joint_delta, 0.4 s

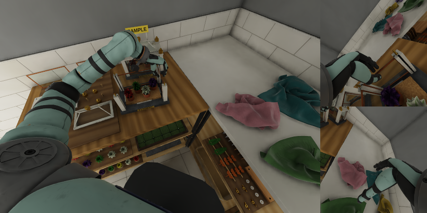R joints -36 113 70 121 120 -78 58, 427 -300 287, 0 0 -100, 98 20 0, 81, tips 13 -10 103, 18 89 104, 3 90 105. L joints 54 59 -27 102 104 -79 11, 551 190 131, 7 -9 -99, -59 80 -11, 14, tips 13 -26 104, 20 -53 106, 5 -52 105. Torso joints 205. Base. Head 20 47. Camera 155 27 493, 50 23 -83, 34 -94 -6

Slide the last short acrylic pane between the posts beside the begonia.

R500500500500500500501500t500500500i500500500 L523586522506542478580501t500500500i500500500m500500500 B500500500 E499500
